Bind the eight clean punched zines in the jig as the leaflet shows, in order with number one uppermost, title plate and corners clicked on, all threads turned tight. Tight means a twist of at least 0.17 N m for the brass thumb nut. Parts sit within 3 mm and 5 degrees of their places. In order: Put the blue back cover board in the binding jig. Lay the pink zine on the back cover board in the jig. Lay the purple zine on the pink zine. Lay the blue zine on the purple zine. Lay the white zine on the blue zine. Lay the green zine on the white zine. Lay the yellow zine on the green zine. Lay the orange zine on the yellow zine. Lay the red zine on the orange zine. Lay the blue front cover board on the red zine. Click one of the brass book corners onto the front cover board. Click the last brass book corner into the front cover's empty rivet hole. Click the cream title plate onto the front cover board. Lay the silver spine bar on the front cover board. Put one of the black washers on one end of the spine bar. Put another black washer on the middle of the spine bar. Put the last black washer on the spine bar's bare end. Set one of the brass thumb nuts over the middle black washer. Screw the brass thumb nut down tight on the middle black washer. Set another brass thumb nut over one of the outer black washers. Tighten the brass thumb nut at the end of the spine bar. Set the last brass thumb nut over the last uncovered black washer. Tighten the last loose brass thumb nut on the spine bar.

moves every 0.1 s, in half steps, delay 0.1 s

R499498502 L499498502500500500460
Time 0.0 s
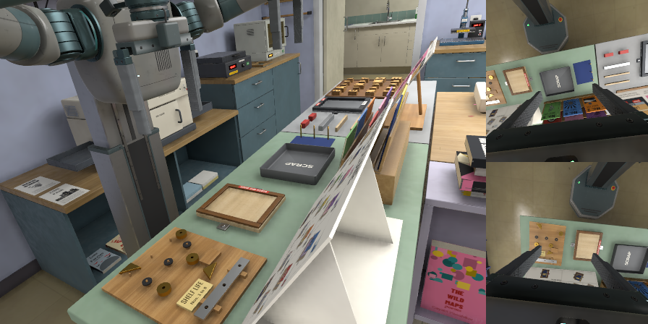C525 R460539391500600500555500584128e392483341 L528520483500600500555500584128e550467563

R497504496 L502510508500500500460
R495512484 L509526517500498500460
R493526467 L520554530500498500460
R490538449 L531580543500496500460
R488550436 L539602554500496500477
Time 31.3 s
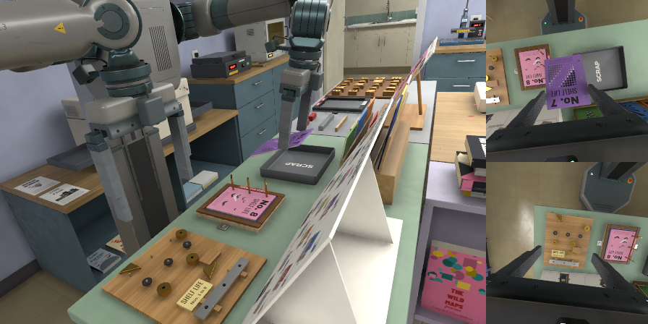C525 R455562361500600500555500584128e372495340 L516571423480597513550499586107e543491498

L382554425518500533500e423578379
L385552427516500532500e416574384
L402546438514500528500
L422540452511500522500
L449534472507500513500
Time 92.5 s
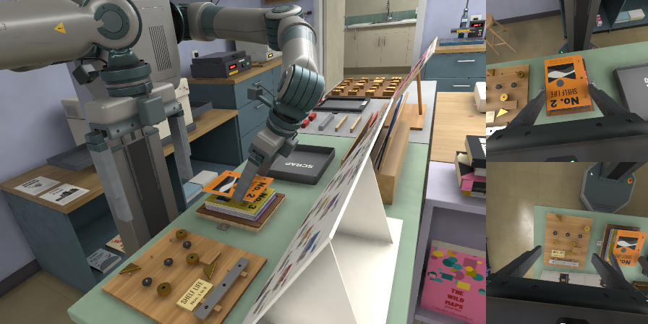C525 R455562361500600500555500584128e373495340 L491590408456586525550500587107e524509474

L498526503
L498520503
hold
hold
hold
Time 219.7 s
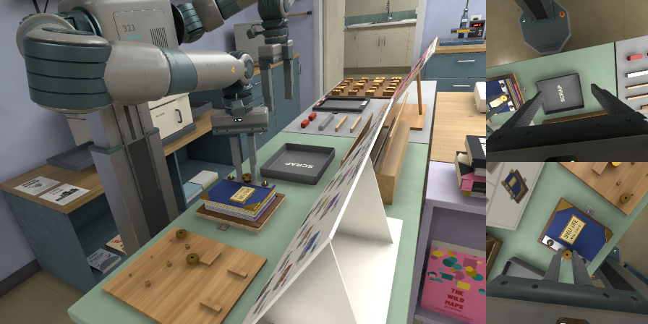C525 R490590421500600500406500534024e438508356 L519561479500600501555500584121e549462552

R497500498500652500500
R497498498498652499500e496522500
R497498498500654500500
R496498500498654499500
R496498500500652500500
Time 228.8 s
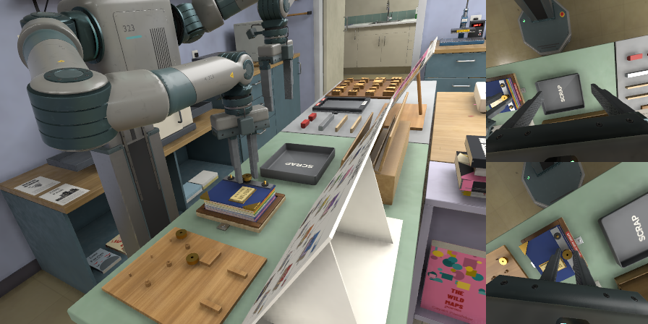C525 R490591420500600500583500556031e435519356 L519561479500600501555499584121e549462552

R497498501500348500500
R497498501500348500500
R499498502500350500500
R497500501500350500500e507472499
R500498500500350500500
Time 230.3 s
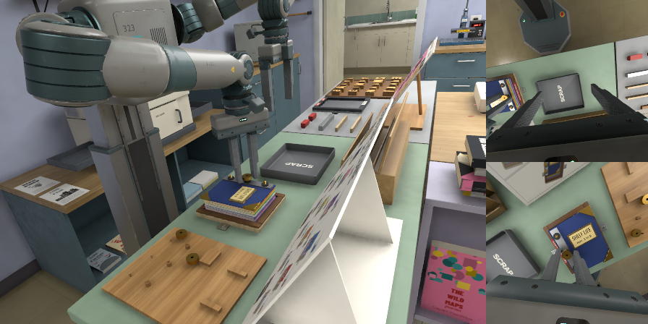C525 R490591420500600500416500445031e439504356 L519561479500600501555499584121e549463552

R499498502500348500500
R499498502500348500500e509478505
R497498501500350500500
R497498501500350500500
R497498501500356500500
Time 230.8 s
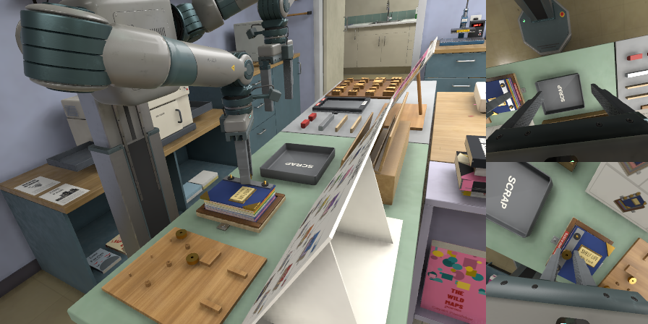C525 R490591420500600500505500400031e440499357 L519561479500600501555500584121e549462552

R497498501500392500500
R497498501500436500469
R497500501500482500500
R497500501500518500500
R497500501500564500500e500508500
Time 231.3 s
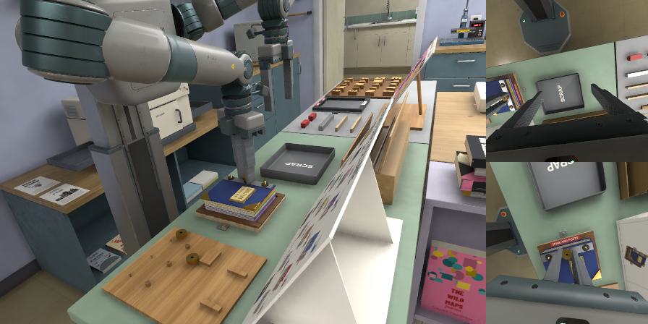C525 R490591420500600500558500418024e440498357 L519561479500600501555500584121e549462552

R497500501500604500500
R497500501500634500500
R498500499500646500500e497518498
R498500499501650498500
R498500499501652498500
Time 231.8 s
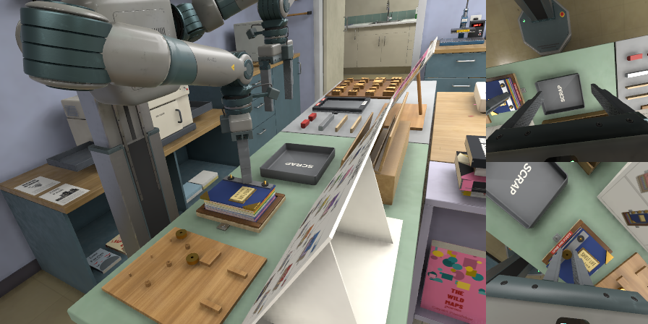C525 R490591421500600500486500401024e439501357 L519561479500600501555500584121e549463552

R498500499501652498500
R498500499500652500500e497524501
R498500499500652500500
R498500499500652500500
R498500499500652500500e497522501
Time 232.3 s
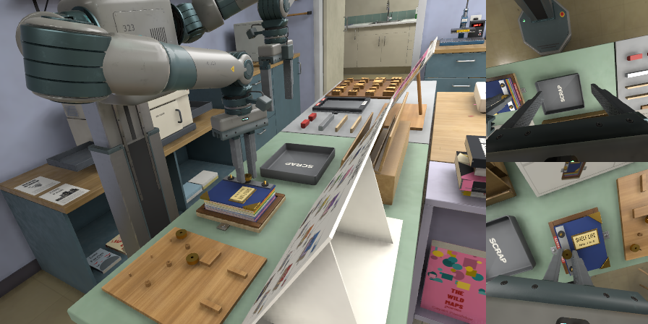C525 R490591421500600500407500462024e438506356 L519561479500600501555500584121e549462552

R497500498500652500500
R497500498500652500500
R497500498500652500500
R497500498498652499500
R497500498498652499500e496522500
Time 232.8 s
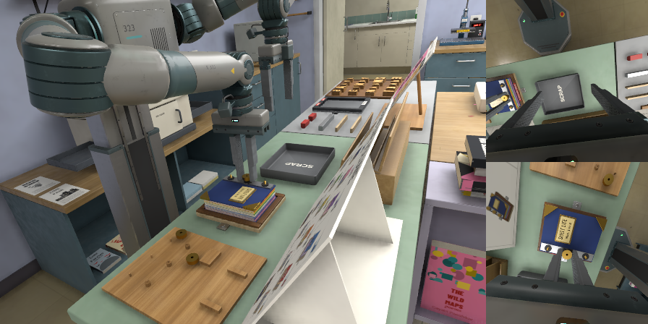C525 R490591421500600500421500561024e437510356 L519561480500600501555500584121e549462552

R497500498500654500500
R497500498500654500500
R496500500500652500500
R496500500500652500500e495526502
R496500500500652500500
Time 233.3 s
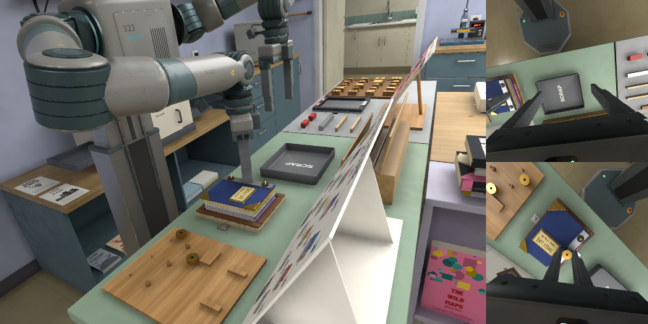C525 R490591421500600500514500599024e436515356 L519561479500600501555500584121e549462552

R496500500500652500500
R496500500500652500500
R496498500500652500500e495528504
R496498500500652500500
R497498501500644500500
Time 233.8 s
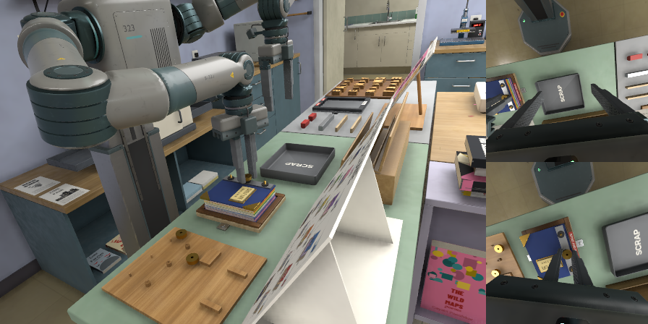C525 R490591420500600500593500537024e435521357 L519561479500600501555500584121e549462552

R497498501500606500500
hold
hold
hold
hold
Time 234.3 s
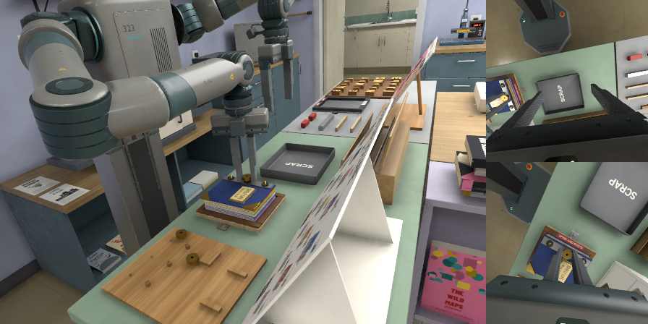C525 R490591420500600500598500482024e434524357 L519561479500600501555500584121e549462552

hold
R497498501500490500510
R497498501500472500507
R497498501500432500500e504482497
R497500501500394500500
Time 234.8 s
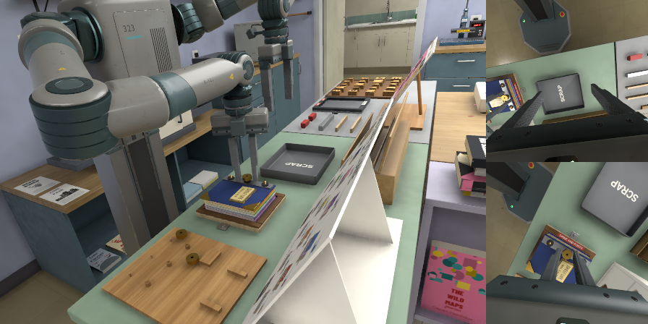C525 R490591420500600500600500495031e434523357 L519561479500600501555499584121e549462552

R497498501500368500500
R497498501500356500500
R499498502500350500500e508470498
R497498501500348500500
R499498502500348500500
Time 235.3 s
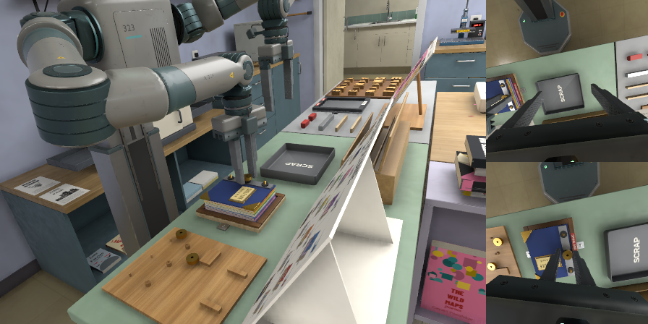C525 R490591420500600500561500579031e435517356 L519561479500600501555499584121e549462552

R497498501500348500500
R499498502500348500500e511472501
R497498501500348500500
R497498501500348500500
R497498501500348500500
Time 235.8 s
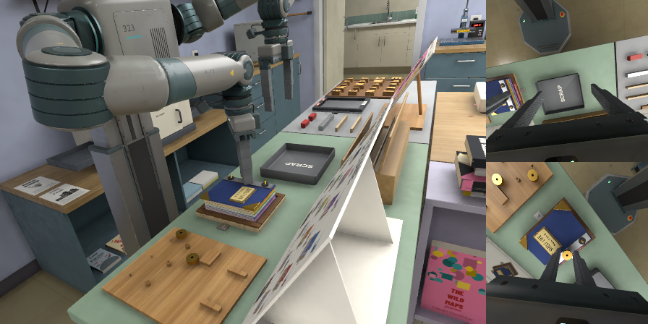C525 R490591421500600500462500592031e436512356 L519561479500600501555499584121e549462552

R498498499498348499500e510474503
R498498499498348499500
R497498501500348500500
R497498501500348500500
R499498502500348500500e506476501
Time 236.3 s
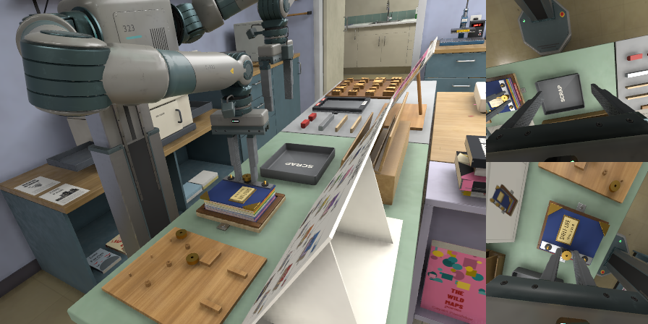C525 R490591420500600500401500513031e438507356 L519561479500600501555499584121e549463552

R497498501500348500500
R497498501500348500500
R497498501500348500500
R498498499500348500500
R500498500500348500500e510476506
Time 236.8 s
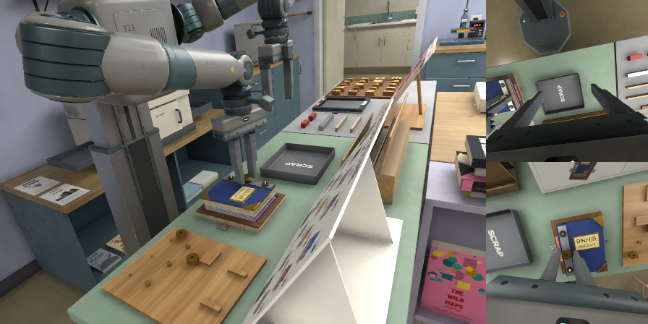C525 R490591420500600500439500421031e439503356 L519561479500600501555500584121e549462552

R500498500500348500500
R497498501500356500500
R497498501500392500500
R497498501500436500469
R497500501500482500500
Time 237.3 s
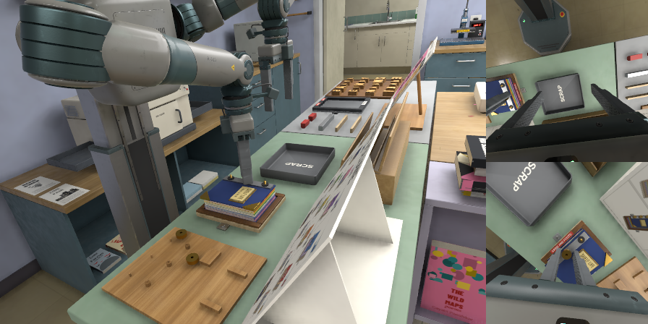C525 R490591420500600500520500402031e440499357 L519561479500600501555500584121e549463552

R499500502500518500500
R498500499500564500500
R498500499500604500500
R498500499500632500500e497514498
R498500499498646499500
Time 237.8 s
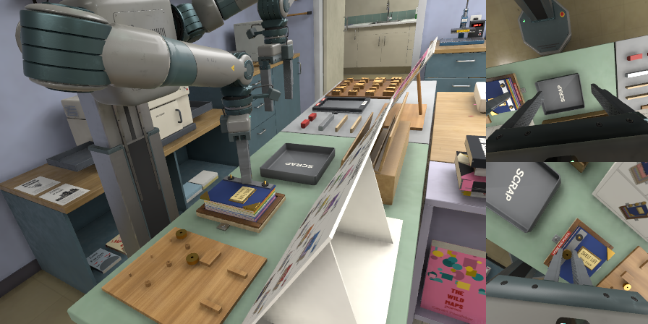C525 R490591421500600500478500402023e439501356 L519561479500600501555500584121e549463552

R498500499498650499500
R498500499498652499500
R498500499498652499500
R498500499498652499500
R497500498498652499500e496524500
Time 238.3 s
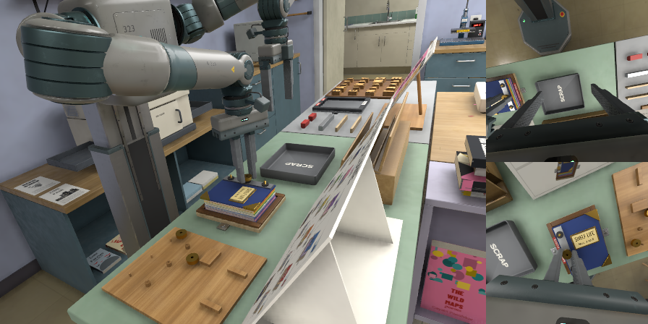C525 R490591421500600500405500470023e438506356 L519561479500600501555500584121e549463552

R497500498500652500500
R497500498500652500500
R497500498500652500500e494522499
R497500498500652500500
R497498498498652499500
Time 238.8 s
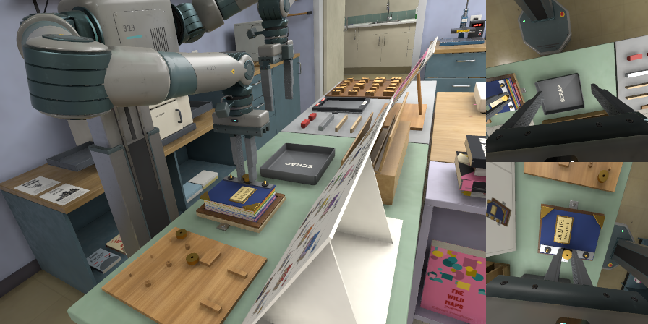C525 R490591421500600500426500567023e437510356 L519561480500600501555500584121e549463552

R497498498498652499500
R496498500498652499500e494522499
R496498500498652499500
R496498500500652500500
R496498500500652500500
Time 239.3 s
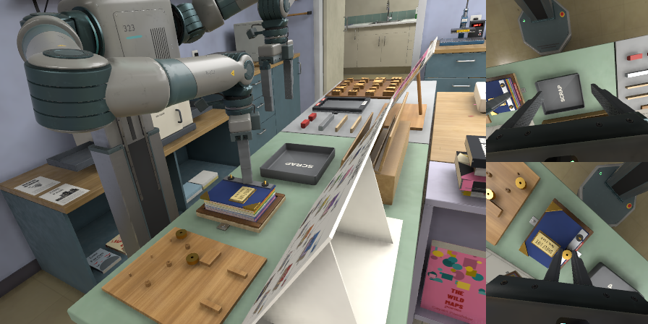C525 R490591421500600500521500598023e436515356 L519561479500600501555500584121e549462552

R496498500500652500500
R496498500500652500500e493526501
R496498500501654498500
R496498500501654498500
R497498501500646500500
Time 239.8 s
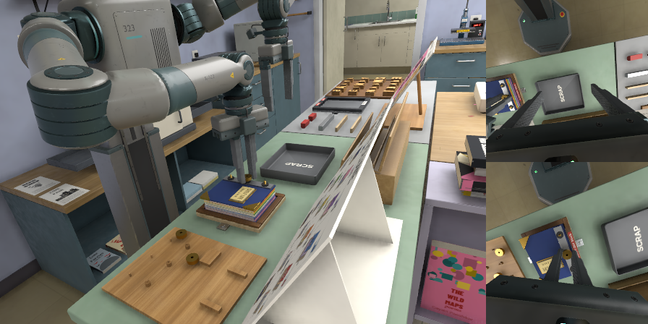C525 R490591421500600500595500532024e435521357 L519561479500600501555500584121e549463552

R496498500500608500500
hold
R497500501500526500500
hold
R497500501500504500500
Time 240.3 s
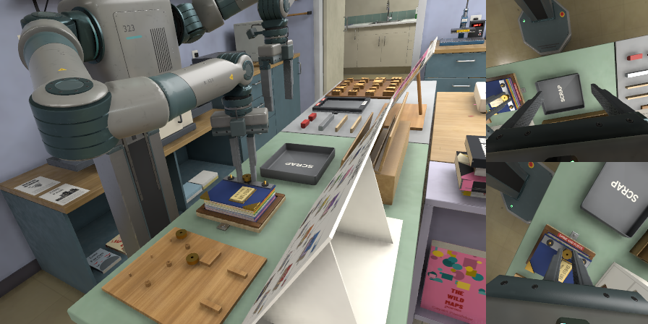C525 R490591420500600500599500486024e434524357 L519561479500600501555500584121e549462552

hold
hold
hold
R497500501500528500500e502500501
R497500501500552500500
R497498501500554500500
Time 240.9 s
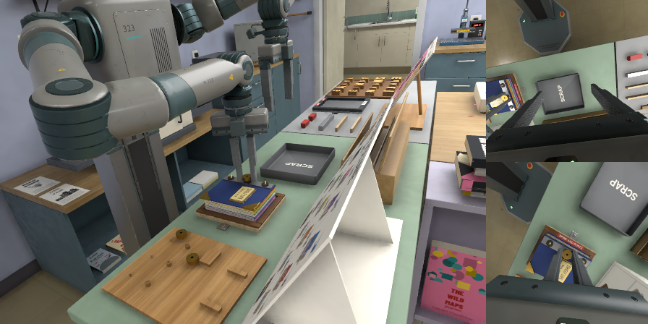C525 R490591420500600500598500479023e434524357 L519561479500600501555500584121e549463552

hold
R497498501
hold
hold
hold
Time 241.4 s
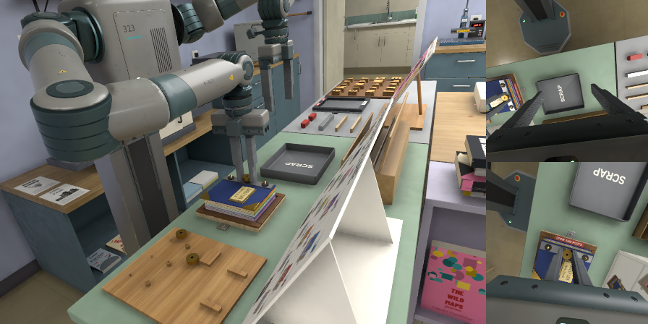C525 R490591420500600500592500461023e434525357 L519561479500600501555500584121e549463552

R497498501500492500510
R497498501500474500508
R497498501500438500500
R497498501500404500500
R499500502500378500500e506474497
R499500502500368500500
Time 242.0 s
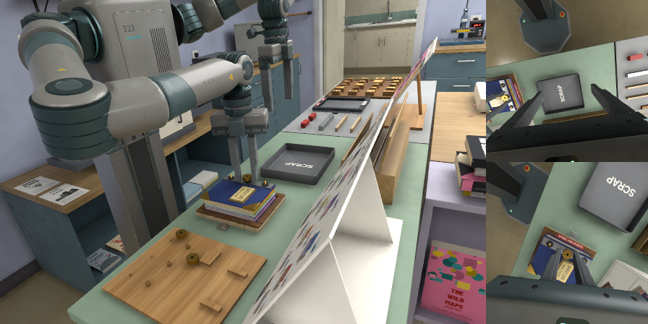C525 R490591420500600500600500495031e434523357 L519561479500600501555499584121e549463552

R500498500500364500500
R497498501500362500500
R497498501500360500500e506470497
R497498501500360500500
R497498501500362500500
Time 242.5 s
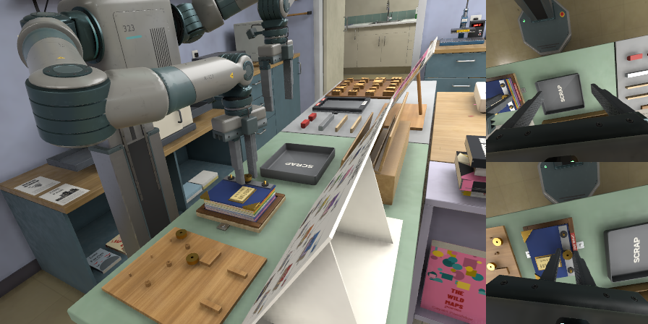C525 R490591420500600500562500578031e435517356 L519561479500600501555499584121e549462552

R497498501500362500500
R497498501500362500500
R497498501498360499500e507474499
R499498502498360499500
R499498502498362499500
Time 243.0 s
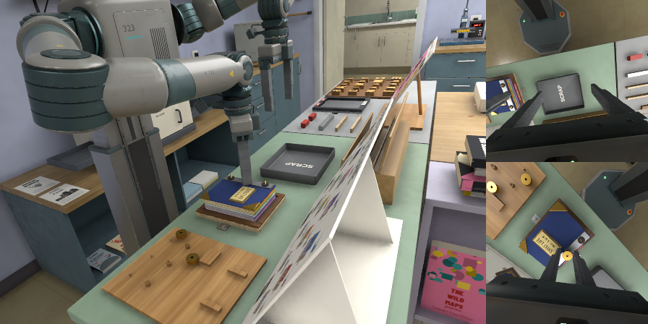C525 R490591420500600500472500596031e436512356 L519561479500600501555499584121e549463552

R500498500499362502500
R498498499499368502500
R498498499500400500500
R497498501500442500469
R497498501500484500500
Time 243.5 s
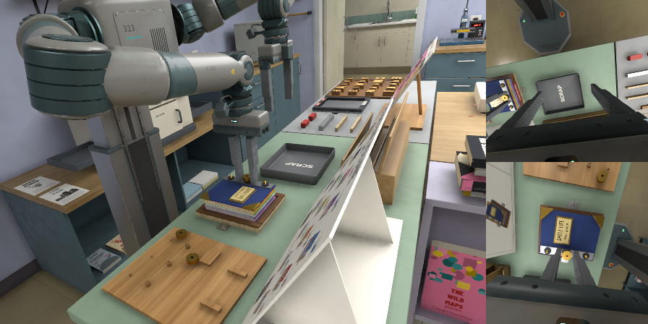C525 R490591420500600500409500542029e437509356 L519561479500600501555500584121e549463552

R497498501500514500500
R497498501500532500500e500500500
R497498501500538500500
R497498501500532500500
hold
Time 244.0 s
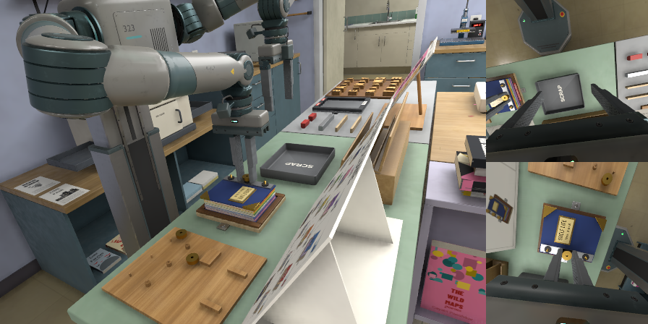C525 R490591420500600499413500550024e437509356 L519561479500600501555500584121e549462552

hold
hold
hold
R497498501500530500500
R497498501500554500500
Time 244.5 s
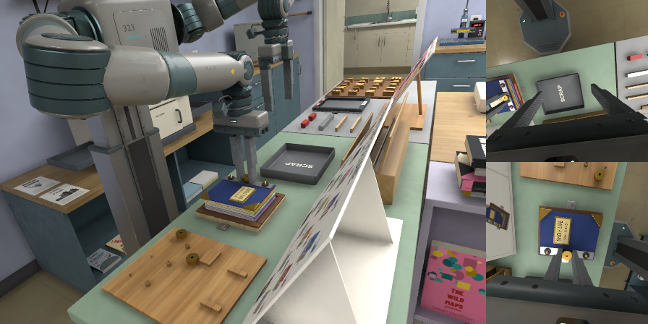C525 R490591420500600500416500555024e437509356 L519561479500600501555500584121e549462552

R497498501500554500500
R497498501500536500500
hold
hold
hold
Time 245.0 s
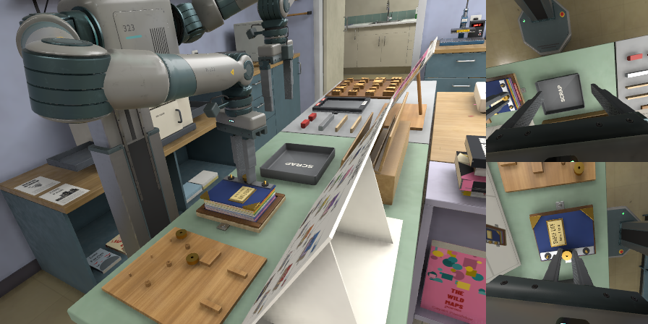C525 R490591420500600500433500575024e437510356 L519561479500600501555499584121e549462552

hold
R497498501500530500500
R497498501500554500500
R497498501500554500500
hold
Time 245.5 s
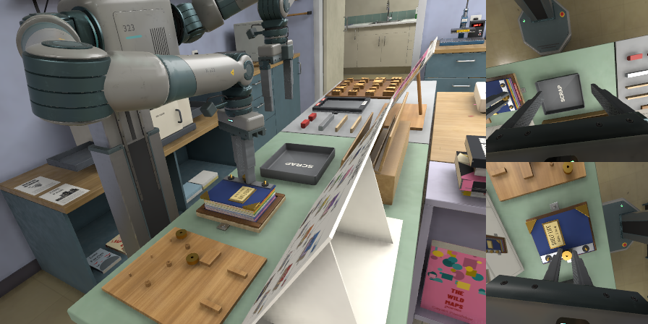C525 R490591420500600500450500587023e437512356 L519561479500600501555500584121e549462552

hold
hold
hold
hold
R500498500500530500500
R500498500500554500500e500504500
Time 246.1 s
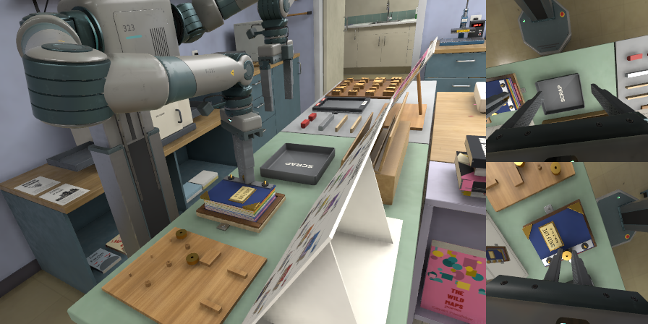C525 R490591421500600500455500589023e437512356 L519561479500600501555500584121e549462552

R498498499500554500500
R497498501499538497500
R498498499
hold
hold
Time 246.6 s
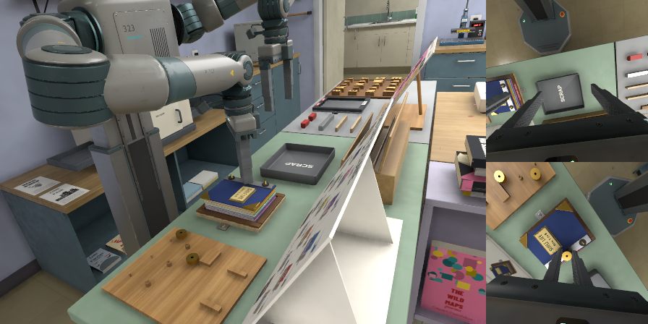C525 R490591421500600500479500598024e436513356 L519561479500600501555500584121e549463552

R498498499500502500500
hold
hold
R498498499500500500510
hold
hold
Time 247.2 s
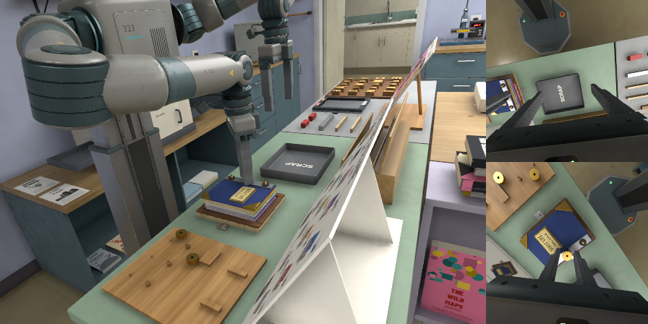C525 R490591420500600500480500598034e436513356 L519561479500600501555500584121e549463552

hold
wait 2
R494480499500498500500
R489464491500492500500
R469464474500478500500
R448480453500460500500
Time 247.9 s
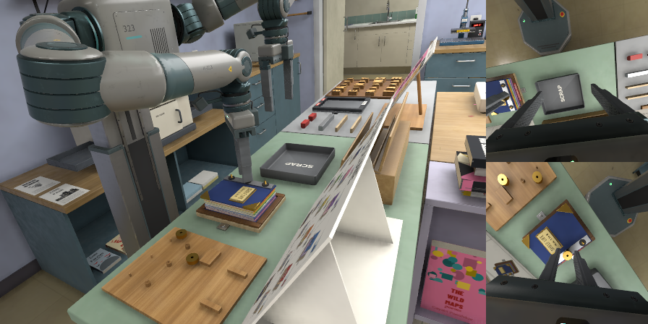C525 R489587419500600500476500597034e435510354 L519561479500600501555500584121e549463552

R423496432500442500500
R409502417500430500511
R401504410500424500500
R399504407499422502500e363476454
R398504409499420502500
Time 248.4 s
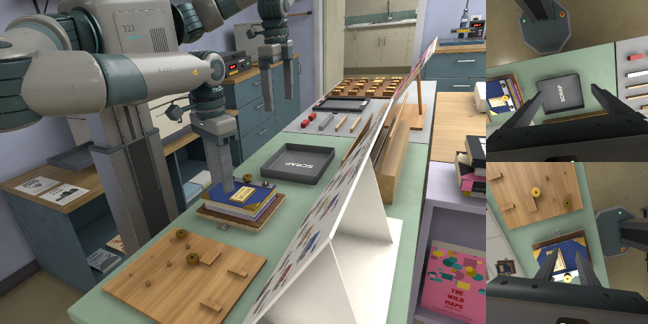C525 R472587403501600500436500576045e412507345 L519561479500600501555500584121e549463552

R399504410499422502500
R407508416499426502500
R417516426500436500500
R439530445500452500500
R459542466500468500500
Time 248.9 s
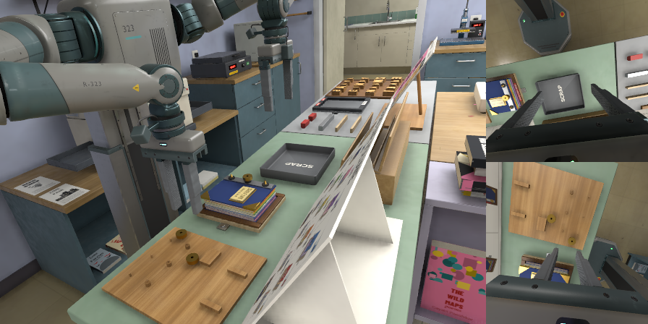C525 R455590387500600500408500538045e386505340 L519561479500600501555499584121e549463552

R479544484
R492540493
hold
R499512502
hold
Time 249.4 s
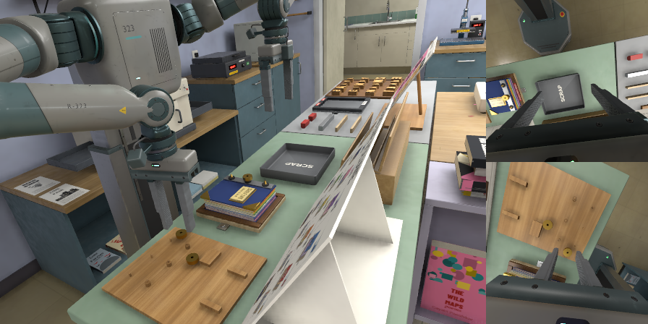C525 R452597385500600500405500531045e383508340 L519561479500600501555499584121e549463552

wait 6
R501498503
hold
hold
hold
R497506505498500499492
R496516507
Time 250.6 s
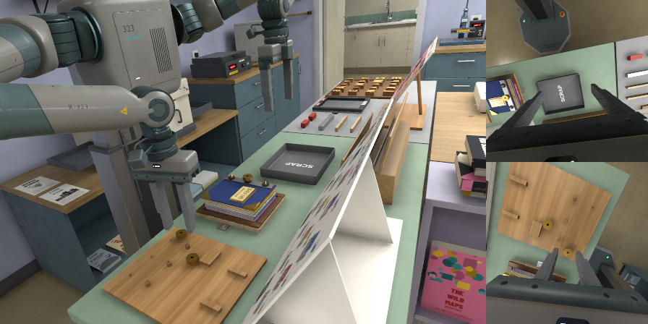C525 R453597385500600500405500531045e383508340 L519561479500600501555499584121e549463552

R498524508
R499526506499500502500
R500522504
R500516504
R499508502
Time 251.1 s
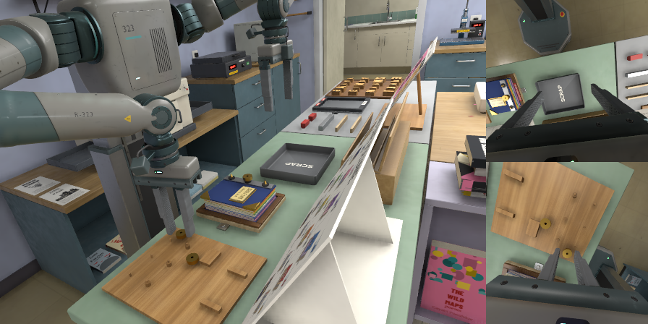C525 R452602385500600499405500531037e385511341 L519561479500600501555499584121e549463552

hold
hold
R499498502500500500463
Re505492498
hold
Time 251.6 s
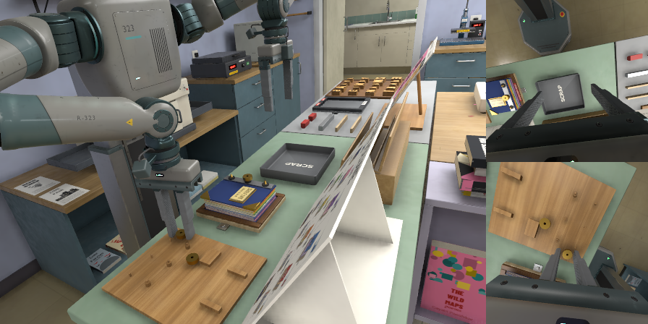C525 R452603385500600499405500531024e385511341 L519561479500600501555499584121e549463552

hold
hold
hold
R499482502
R500466504500498500500
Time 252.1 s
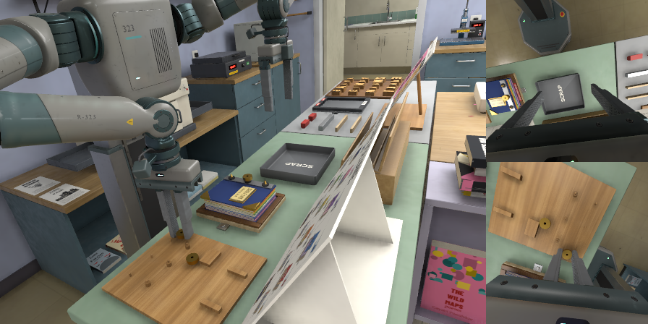C525 R452602385500600499405500531024e385510341 L519561479500600501555499584121e549463552

R505446507500490500500
R514436512500478500500
R531438522500456500500
R549450532500434500500
R563460540500416500500
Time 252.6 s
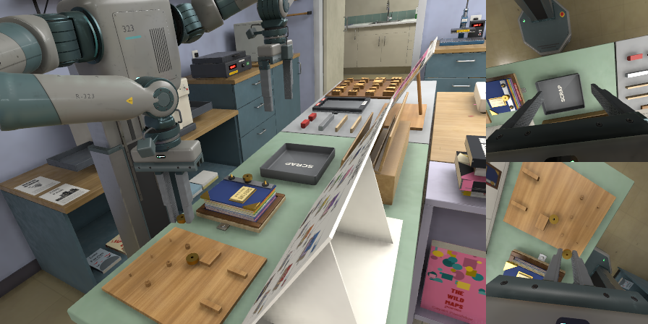C525 R456592388500600499401500512024e389505340 L519561479500600501555499584121e549463552

R569466545500406500500e595474510
R570468546500402500500e597474515
R570470546500400500500
R570472546500400500500
R572478547500400500500
